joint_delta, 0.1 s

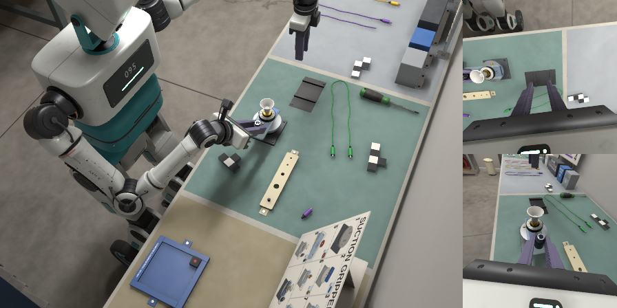R joints 36 1 -40 103 -134 78 -17, 460 153 91, 22 76 -61, 96 -28 0, 24. L joints 104 63 -86 85 -86 106 -152, 477 420 186, 0 0 -100, -10 100 0, 35. Torso joints 355. Base. Camera 906 -639 1243, -33 47 -82, 86 50 -6

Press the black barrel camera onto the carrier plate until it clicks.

R500500500505499499502540 L500502500502500499501500 B500500500
